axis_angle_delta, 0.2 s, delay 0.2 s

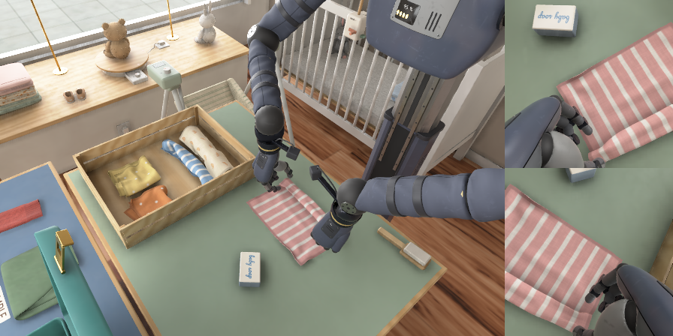R 357 -104 855, -62 17 -77, 77 -8 -63, 20, tips 15 22 124, 15 71 125, 6 44 74, -10 40 66, -21 39 59. L 372 90 854, -64 -13 -76, -77 7 64, 20, tips 15 -23 124, 15 -71 125, 6 -43 75, -10 -40 66, -21 -39 59. Base. Camera 870 332 1604, -46 -51 -72, -77 64 3

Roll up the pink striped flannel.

right position: 2.2 -0.3 2.3; rotation: -0.08 -1.00 0.02 15.2; gripper: 2.1; thumb: 0.0 0.0 0.0; index: 0.0 0.0 0.0; middle: 0.0 -0.1 0.0; ring: 0.0 0.0 -0.1; little: 0.0 0.0 0.0
left position: 2.3 -0.3 2.2; rotation: -0.15 -0.98 -0.09 15.1; gripper: 2.0; thumb: 0.0 0.0 0.0; index: 0.0 0.0 0.0; middle: 0.0 0.0 0.0; ring: 0.0 0.0 0.0; little: 0.0 0.0 0.0
base: 0.0 0.0 0.0
